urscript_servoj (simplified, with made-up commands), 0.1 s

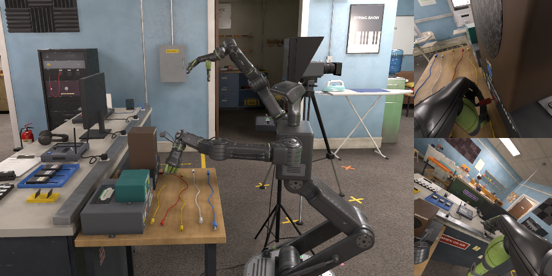R joints 146 9 -90 48 -90 89 -142, 519 -68 1343, 34 0 -94, 94 0 34, 96, tips 15 -12 123, 21 106 124, 4 106 125, -13 107 122, -28 104 102. L joints 92 9 -92 53 52 -109 150, 652 180 869, 43 11 -90, 23 -97 0, 0, tips 18 -36 106, 18 -58 108, 7 -45 62, -10 -43 55, -22 -42 51. Torso joints 271. Base. Camera 111 1772 1516, 19 -95 -26, -98 -19 -1
right: servoj([2.5520, 0.1609, -1.5741, 0.8337, -1.5759, 1.5527, -2.4715])
right: rq_move(0)
right: set_thumb([0.015, -0.012, 0.123])
right: set_index([0.021, 0.106, 0.124])
right: set_middle([0.004, 0.106, 0.125])
right: set_ring([-0.013, 0.107, 0.122])
right: set_little([-0.028, 0.104, 0.102])
left: servoj([1.6065, 0.1499, -1.6067, 0.9322, 0.9052, -1.9021, 2.6223])
left: rq_move(255)
left: set_thumb([0.018, -0.036, 0.106])
left: set_index([0.018, -0.058, 0.108])
left: set_middle([0.007, -0.045, 0.062])
left: set_ring([-0.010, -0.043, 0.055])
left: set_little([-0.022, -0.042, 0.051])
set_torso([0.271])
set_base([0.000, 0.000, 0.0000])

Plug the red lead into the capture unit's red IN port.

right: servoj([2.5510, 0.1600, -1.5743, 0.8318, -1.5760, 1.5520, -2.4727])
left: servoj([1.6058, 0.1444, -1.6078, 0.9172, 0.9022, -1.8953, 2.6153])
left: set_thumb([0.019, -0.049, 0.099])
left: set_index([0.021, -0.045, 0.100])
set_base([0.000, 0.000, -0.0004])
